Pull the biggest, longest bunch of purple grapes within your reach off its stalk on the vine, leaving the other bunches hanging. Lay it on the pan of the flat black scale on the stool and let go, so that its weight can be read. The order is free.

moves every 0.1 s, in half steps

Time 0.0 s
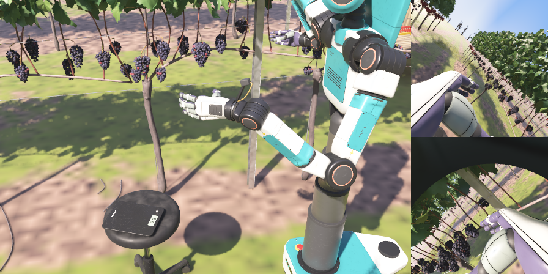C532 R577654710401510504505510599093t515490622i521603619m504605623r487605619l472601598e586581699 L492642538466513593594503534093t515510622i521397619m504395623r487394619l472399598e596688496

hold
hold
R500506500e503504501 L500506500e501506497
R500514500e505512502 L500514500e500514496
R500520500e504518500 L500522500e500520496
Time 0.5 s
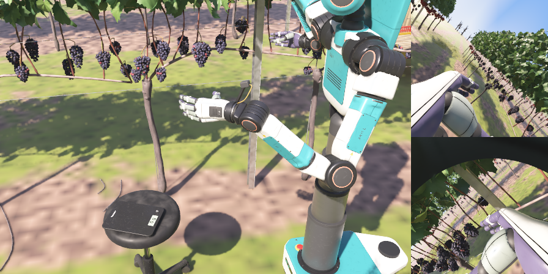C532 R576656710401510504505511599093t515490622i521603619m504605623r487605619l472601598e587582699 L492645538466513593594503534093t515510622i521397619m504395623r487394619l472399598e596690496

R500524500e504524500 L500526500e499526494
R502530499e503530501 L502532499e499532494
R502538499e503538501 L502536499e500538496
R500544500e501544502 L500542500e500542496
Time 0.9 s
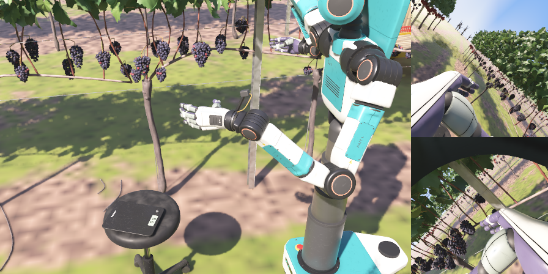C532 R577663710401510504505511599093t515490622i521603619m504605623r487605619l472601598e588589699 L492652538466513593594503534093t515510622i521397619m504395623r487394619l472399598e597697494

R500548500e502548504 L500548500e502544495
R500550500e503550505 L500552500e504546495
R500546500e499548503 L500548500e503544496
R500542500e496542500 L500542500e498542496
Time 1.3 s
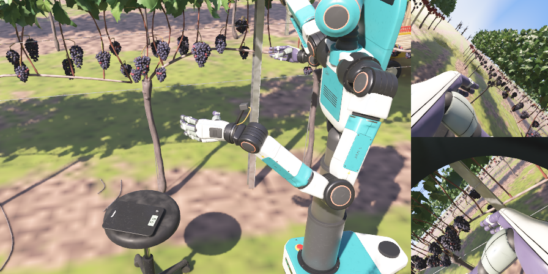C532 R576674710401510504505510599093t515490622i521603619m504605623r487605619l472601598e588600700 L492663538466513593594503534093t515510622i521397619m504395623r487394619l472399598e597706494

R500542500e498544501 L500540500e498542496
R502542499e498544501 L502542499e499542498
R503538501e496540500 L502538499e498542496
R500538500e496540500 L500540500e498542496
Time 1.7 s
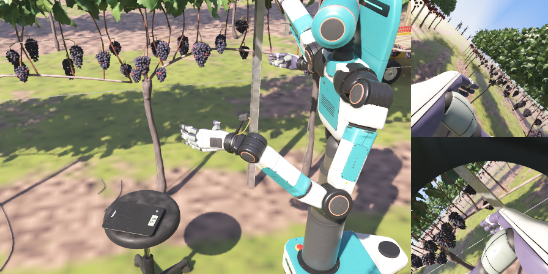C532 R577683711401511504505511599093t515490622i521603619m504605623r487605619l472601598e587609700 L492672538466513593594503534093t515510622i521397619m504395623r487394619l472399598e597716493

R500540500e498540501 L500542500e498542496
R500540500e500540500 L500542500e498542496
R500542500e498542501 L500542500e498542496
R500542500e498542501 L500540500e496542497
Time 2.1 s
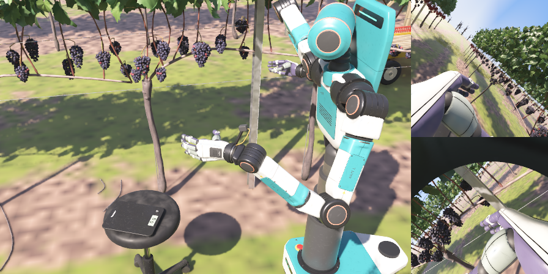C532 R576692710401510504505511599093t515490622i521603619m504605623r487605619l472601598e587619701 L491682538466513593594503534093t515510622i521397619m504395623r487394619l472399598e597725492

R500540500501500497500e495540498 L500538500e496542497
R500538500e492538497 L502538499e496542497
R497542499e493542499 L502542499e498544496
R497544499499500498500e490544498 L500542500e495544496
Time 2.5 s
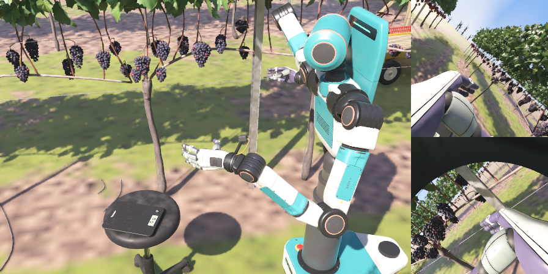C532 R576702710401512504505510599093t515490622i521603619m504605623r487605619l472601598e586628700 L492691538466513593594503534093t515510622i521397619m504395623r487394619l472399598e596735491

R497546499500500496500e486544498 L500542500e496544497
R495544498502500495500e485542497 L500542500501500497500e496544497
R496542500e485542497 L500540500e495544496
R496542500500500496500e483544498 L500542500500500500500e497544495
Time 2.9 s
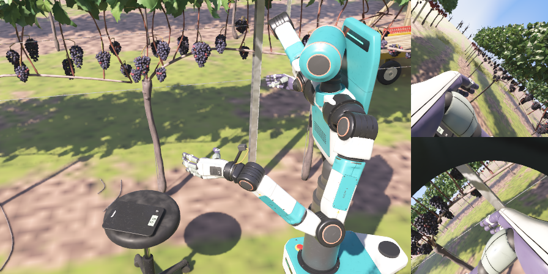C532 R575712710401515504506509599093t515490622i521603619m504605623r487605619l472601598e583637700 L491700538466513593594502534093t515510622i521397619m504395623r487394619l472399598e595744491

R495542498500500496500e483542498 L500542500e498544496
R496540497500500496500e483542498 L502540499e496544497
R497544499500500496500e483544498 L502540499e498544496
R496544500502500495500e483544498 L500540500e498544496
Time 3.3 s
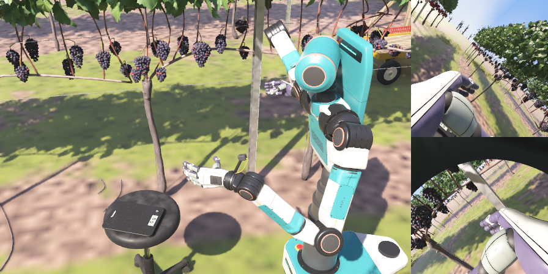C532 R573721710402519504506509599093t515490622i521603619m504605623r487605619l472601598e579647699 L491710538466513593594502534093t515510622i521397619m504395623r487394619l472399598e595754490

R496544500502500495500e483544498 L499540503e496544497
R496544500502500495500e483544498 L501542502e498544496
R496544500500500496500e483544498 L501542502e498544496
R495542498500500496500e480544497 L500540500e497544495
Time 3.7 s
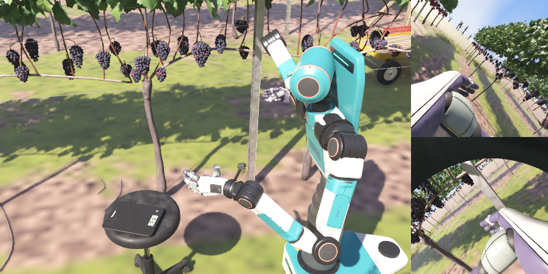C532 R573731710403522504506508599093t515490622i521603619m504605623r487605619l472601598e575657699 L491719538466513593594502534093t515510622i521397619m504395623r487394619l472399598e595764489

R495542498502500495500e479542495 L500538500e495544496
R492542497502500495500e479544495 L501540497e497544495
R493544499502500495500e478544496 L502540499e499544494
R495542498501500493500e478544496 L502540499e497544495
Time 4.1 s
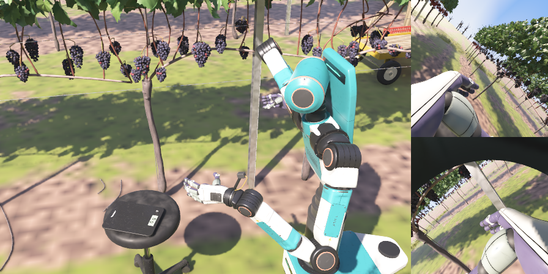C532 R571741710404526505507507600093t515490622i521603619m504605623r487605619l472601598e571666698 L491728538466513593594502534093t515510622i521397619m504395623r487394619l472399598e594773488

R495542498499500494500e478544496 L500540500e495544496
R495542498500500496500e478544496 L500538500e495544496
R493544499502500495500e480546497 L500540500e497544495
R496542500501500493500e478544496 L503538501e497544495
